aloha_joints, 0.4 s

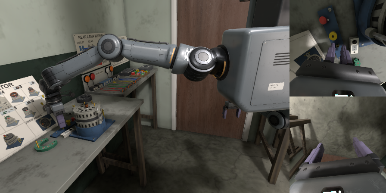R joints 8 -1 -6 91 2 -99 4, 480 -203 645, 0 0 -100, 0 100 0, 94. L joints -40 113 -65 47 33 57 -105, 176 885 879, 0 0 -100, -80 -60 0, 21. Torso joints 316. Base. Camera -547 474 1288, 92 -3 -38, -6 -100 -7
[-0.703, 1.977, -1.137, 0.816, 0.574, 1.000, -1.831, 0.22, 0.146, -0.010, -0.108, 1.583, 0.035, -1.729, 0.074, 1.00, 0.316, 0.000, 0.000, 0.000]

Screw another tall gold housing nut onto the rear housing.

[-0.746, 1.956, -1.093, 0.805, 0.556, 0.985, -1.832, 0.22, 0.146, -0.010, -0.108, 1.583, 0.035, -1.729, 0.073, 1.00, 0.316, 0.000, 0.000, 0.000]
